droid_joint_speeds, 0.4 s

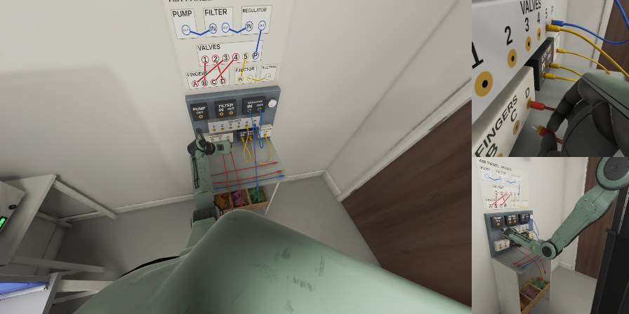R joints 52 29 70 -41 -75 109, 411 -638 869, 30 -46 -84, -84 -55 0, 0, tips 23 42 129, 25 66 131, 8 55 75, -13 52 67. Torso joints 652. Base. Head -65 52. Camera 61 -68 1625, 26 -56 -79, -91 -42 0

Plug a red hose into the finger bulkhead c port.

[0.00, 0.02, -0.03, 0.00, 0.01, 0.01, 1.00, -0.002, 0.000, 0.002, 0.000, 0.000, 0.000, 0.000, 0.000, 0.000, 0.000, 0.000, 0.000, 0.000, 0.000, 0.000, 0.000, 0.00, 0.00]
